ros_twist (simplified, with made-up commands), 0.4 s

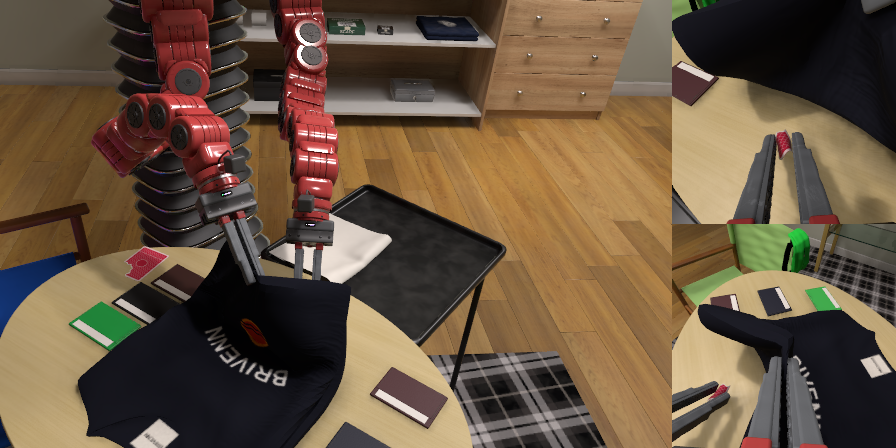R 599 -434 953, 73 -22 -65, -30 -95 -1, 5. L 622 -338 850, 45 -56 -69, -78 -62 0, 16. Camera 1097 -891 1535, -49 65 -58, 77 64 6

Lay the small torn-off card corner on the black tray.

right_twist: {linear: {x: -0.001, y: 0.006, z: -0.006}, angular: {x: 0.00, y: 0.00, z: 0.00}}
right_gripper: {position: 0.007}
left_twist: {linear: {x: -0.002, y: 0.094, z: 0.007}, angular: {x: 0.01, y: 0.02, z: 0.02}}
left_gripper: {position: 0.016}
